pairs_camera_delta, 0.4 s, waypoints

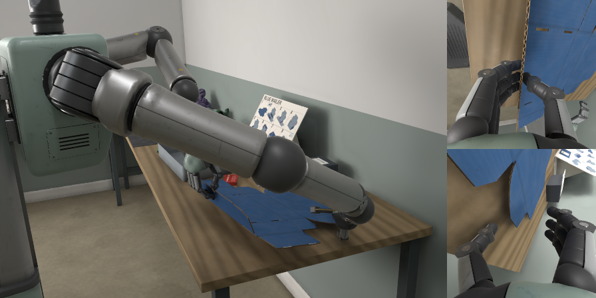R 336 193 1205, 8 23 97, 0 -97 23, 85, tips 0 -52 145, 23 51 146, 0 51 147, -23 51 146. L -39 127 1244, 28 87 40, 84 -43 34, 0, tips 0 8 144, 23 -6 146, 0 -6 146, -23 -6 146. Base. Camera 1425, -5 -96 -29

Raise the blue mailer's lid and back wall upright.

R: position x=+0 y=-1 z=+0 rotation rx=+0.0 ry=+0.1 rz=+0.0 grip=+1 thumb thumb_x=+0 thumb_y=+0 thumb_z=+0 index index_x=+0 index_y=+0 index_z=-1 middle middle_x=+0 middle_y=+0 middle_z=+0 ring ring_x=+0 ring_y=+0 ring_z=+0 | L: position x=+5 y=-23 z=-5 rotation rx=-0.5 ry=-0.6 rz=+1.3 thumb thumb_x=+0 thumb_y=-24 thumb_z=-16 index index_x=+0 index_y=+14 index_z=-6 middle middle_x=+0 middle_y=+13 middle_z=-6 ring ring_x=+0 ring_y=+14 ring_z=-6 | base forward=+0 left=+0 turn_left=+0.0
